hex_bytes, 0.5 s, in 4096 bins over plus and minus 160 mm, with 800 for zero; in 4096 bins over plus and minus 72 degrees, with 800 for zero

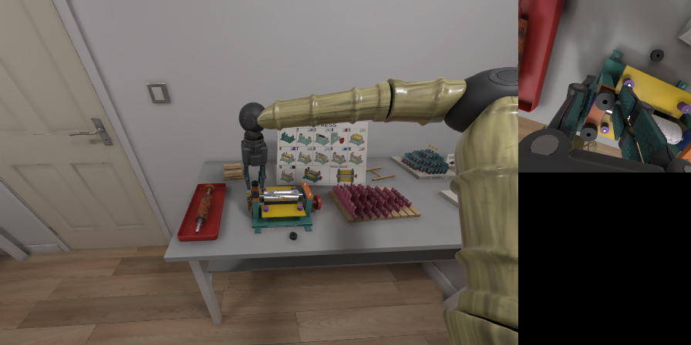R -17 377 513, 0 100 0, 99 0 17, 34. Base. Camera 511, 0 55 83, 100 0 0

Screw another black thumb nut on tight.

8008038038058001A9B21800800800
